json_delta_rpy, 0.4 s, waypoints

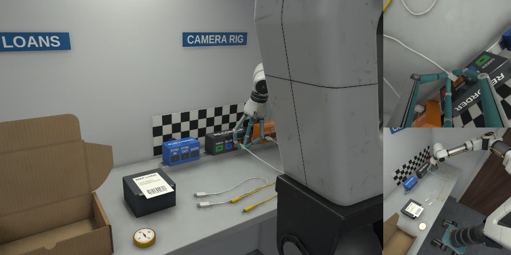R 640 -347 55, 26 1 -97, 91 34 25, 12, tips 0 -5 198, 18 13 200, -7 8 200. Base. Camera -178 280 481, 85 -41 -33, -43 -90 1

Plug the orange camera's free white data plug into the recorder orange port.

{"arm": {"position": {"x": -2.1, "y": 0.7, "z": -0.6}, "rotation": {"roll": 0.1, "pitch": 0.0, "yaw": 0.2}, "grip": 0.00, "thumb": {"thumb_x": 0.0, "thumb_y": 1.6, "thumb_z": -0.4}, "index": {"index_x": -7.6, "index_y": -6.7, "index_z": -2.4}, "middle": {"middle_x": 5.0, "middle_y": -1.3, "middle_z": -1.0}}}
